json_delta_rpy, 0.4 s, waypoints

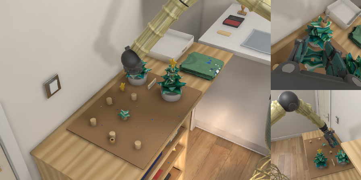R 860 -34 173, 36 -59 -73, -85 -52 0, 47. Camera 98 1034 1151, 44 -62 -65, -83 -56 -3

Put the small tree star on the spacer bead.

{"arm": {"position": {"x": 21.4, "y": -24.9, "z": 64.0}, "rotation": {"roll": 0.4, "pitch": 0.2, "yaw": 28.6}, "grip": 0.37}}
